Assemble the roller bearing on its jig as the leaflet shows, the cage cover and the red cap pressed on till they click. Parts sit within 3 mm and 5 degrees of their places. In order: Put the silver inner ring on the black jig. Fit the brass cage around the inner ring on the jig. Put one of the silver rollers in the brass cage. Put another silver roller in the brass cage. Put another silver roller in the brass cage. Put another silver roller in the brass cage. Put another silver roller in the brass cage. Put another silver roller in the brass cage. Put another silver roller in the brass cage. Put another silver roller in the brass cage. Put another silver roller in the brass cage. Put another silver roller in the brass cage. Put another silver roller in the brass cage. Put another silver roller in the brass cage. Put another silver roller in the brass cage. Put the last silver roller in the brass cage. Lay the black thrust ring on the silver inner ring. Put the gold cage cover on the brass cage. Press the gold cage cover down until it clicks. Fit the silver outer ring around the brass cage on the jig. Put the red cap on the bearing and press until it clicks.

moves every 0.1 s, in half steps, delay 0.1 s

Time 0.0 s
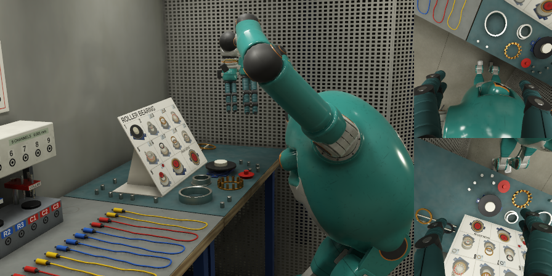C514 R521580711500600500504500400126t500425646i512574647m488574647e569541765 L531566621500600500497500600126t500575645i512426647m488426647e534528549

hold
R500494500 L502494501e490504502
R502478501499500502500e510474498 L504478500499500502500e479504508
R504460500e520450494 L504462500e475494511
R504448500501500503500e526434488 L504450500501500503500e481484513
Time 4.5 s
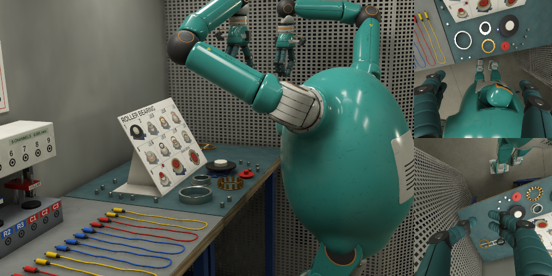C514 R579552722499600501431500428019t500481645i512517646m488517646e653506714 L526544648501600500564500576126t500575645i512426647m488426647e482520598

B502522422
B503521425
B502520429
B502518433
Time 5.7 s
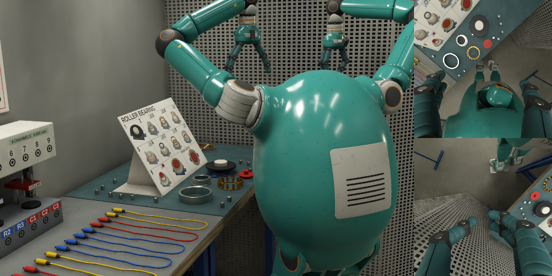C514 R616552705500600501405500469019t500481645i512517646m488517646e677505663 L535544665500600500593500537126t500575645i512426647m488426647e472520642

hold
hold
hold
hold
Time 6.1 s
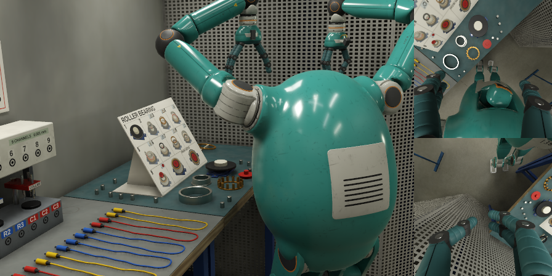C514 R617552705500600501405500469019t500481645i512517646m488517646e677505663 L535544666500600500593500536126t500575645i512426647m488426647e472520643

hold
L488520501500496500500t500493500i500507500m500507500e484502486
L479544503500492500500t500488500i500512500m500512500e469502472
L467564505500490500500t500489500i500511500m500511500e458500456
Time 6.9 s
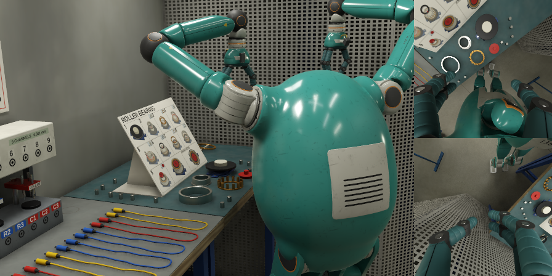C514 R617552705500600501405500470019t500481645i512517646m488517646e677506663 L523568667500600500589500546093t500558646i512447647m488447647e459524631

L453588507500490500500t500494500i500504500m500504500
L453592507500490500500t500495500i500499500m500499500
L453590507502490501500t500496500i500507500m500507500
L453590507502490501500t500500499i500503500m500503500
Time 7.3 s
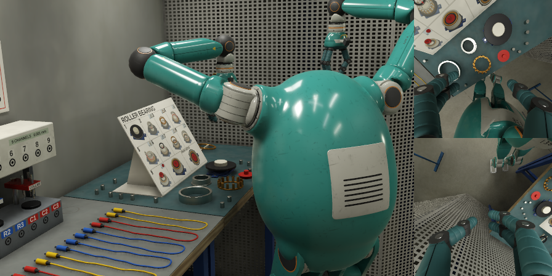C514 R617552705500600501405500469019t500481645i512517646m488517646e677505663 L511590669500600500585500553082t500551646i512452647m488452647e451535626

L453590507500490500500t500499500i500501500m500501500
L453590507500490500500t500485499i500510499m500510499
L453590507502490501500t500498500i500499500m500499500
L453588507502490501500i500498500m500498500
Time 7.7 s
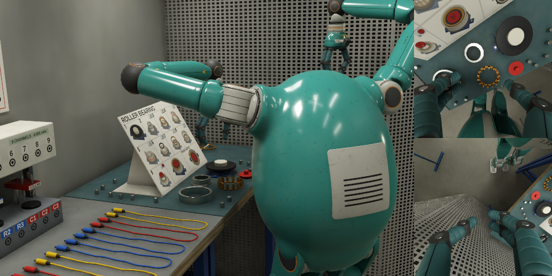C514 R617552705500600501405500469019t500481645i512517646m488517646e677505663 L501610670500600500580500560073t500545646i512455647m488455647e446545621

L455584506500490500500
L463576505500490500500
L467566505502490501500
L477548502502494501500
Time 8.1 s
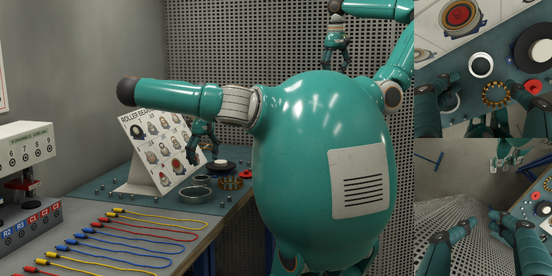C514 R617552705500600501405500469019t500481645i512517646m488517646e677505663 L494624671500600500576500565079t500549646i512453647m488453647e443553617

L487534500
L495518502
hold
hold
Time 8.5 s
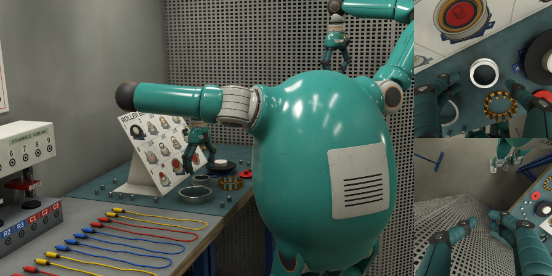C514 R617552705500600501405500469019t500481645i512517646m488517646e677505663 L492629672500600500575500566079t500549646i512453647m488453647e443556617

hold
L504516502
L505534503499498502500
L504538502
L501530503
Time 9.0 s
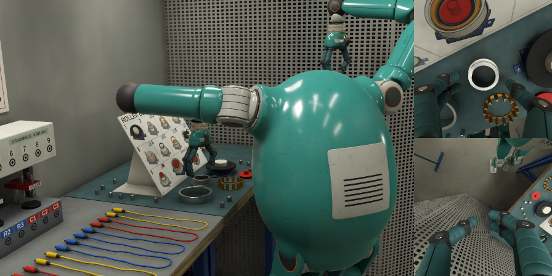C514 R617552705500600501405500469019t500481645i512517646m488517646e677505663 L493634672500600500575501566079t500549646i512453647m488453647e444559619

L500522500
L500516500
L500508500
hold
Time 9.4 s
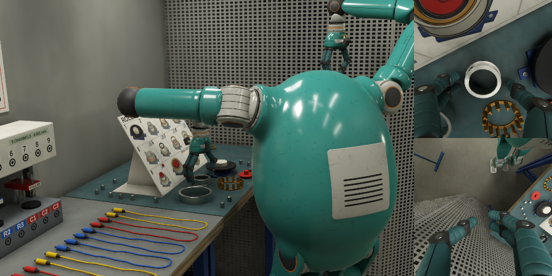C514 R617552705500600501405500469019t500481645i512517646m488517646e677505663 L493638672500600500575500566079t500549646i512453647m488453647e444561619

hold
Lt500494500i500505500m500505500
hold
hold
Li500505500m500505500
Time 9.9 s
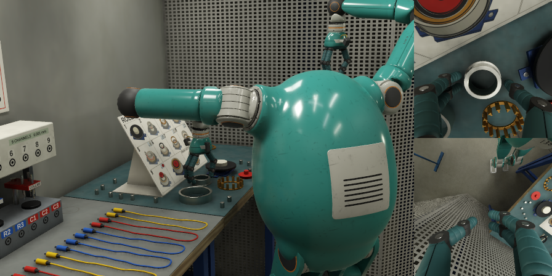C514 R617552705500600501405500469019t500481645i512517646m488517646e677505663 L493638672500600500575500566071t500544646i512456647m488456647e444561619

Lt500496500i500505500m500505500
Lt500496500i500505500m500505500
Lt500495500i500505500m500505500
Lt500495500i500505500m500505500
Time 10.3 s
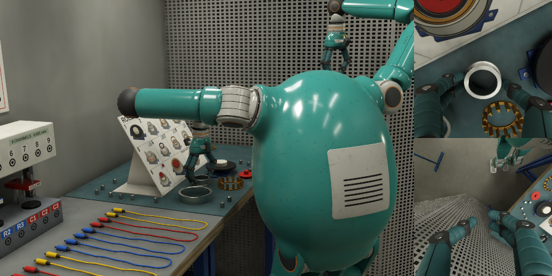C514 R617552705500600501405500469019t500481645i512517646m488517646e677505663 L493638672500600500575500566061t500540646i512462647m488462647e444561619

Lt500499500i500501500m500501500
Lt500494499i500504499m500504499
Lt500489498i500508499m500508499
Lt500486497i500511498m500510498
Lt500487498
Lt500486498i500512499m500512499
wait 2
L500492500
L503482503
L510466520
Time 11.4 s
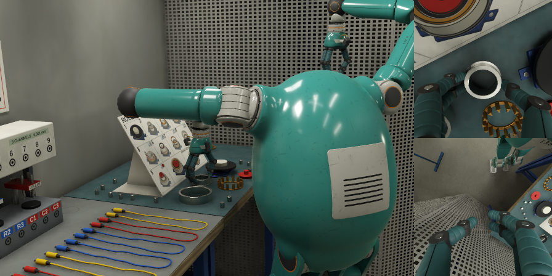C514 R616552705500600501405500469019t500481645i512517646m488517646e677505663 L493637672499600500575501566058t500539645i512463647m488464647e444560619

L523456541
L533450562
L540452576
L544456582e544486571
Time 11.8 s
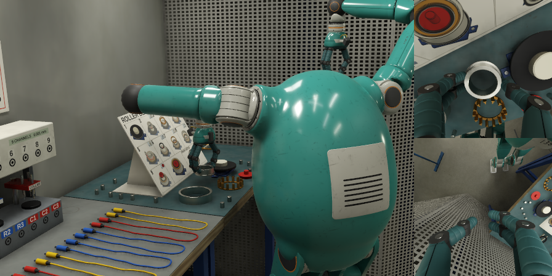C514 R616552705500600501405500469019t500481645i512517646m488517646e677505663 L498628682499600500575501566058t500539645i512463647m488464647e449558630

L543462579e548486568
L538476570503500499500e544494558
L533494557
L520510538
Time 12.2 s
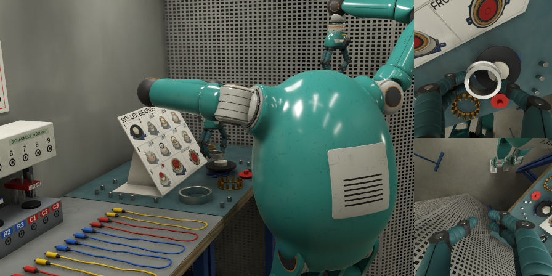C514 R617552705500600501405500469019t500481645i512517646m488517646e677505663 L507622699500600500575500566058t500539645i512463647m488464647e459557644

L509520519
L504516506
hold
L500498500
